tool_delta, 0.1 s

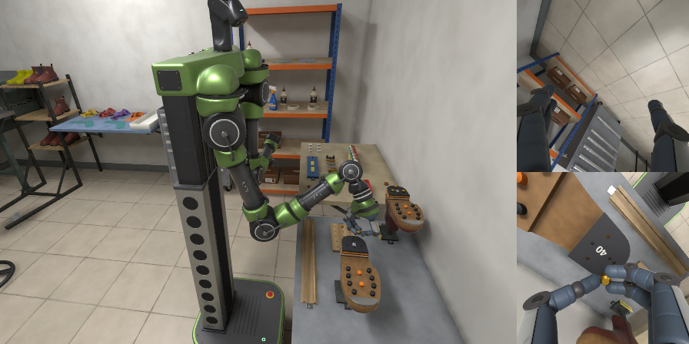R 330 663 737, 0 100 1, -63 -1 78, 5, tips 0 -11 129, 12 11 130, -12 10 130. L 21 818 1534, 6 88 48, -79 33 -51, 126, tips 0 75 145, 12 -74 147, -12 -74 147. Base. Camera 1703, -2 48 88, 100 3 0

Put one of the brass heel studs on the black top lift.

R516482509501501502498t500501499i500499499m500500500 L500500500 B500500500
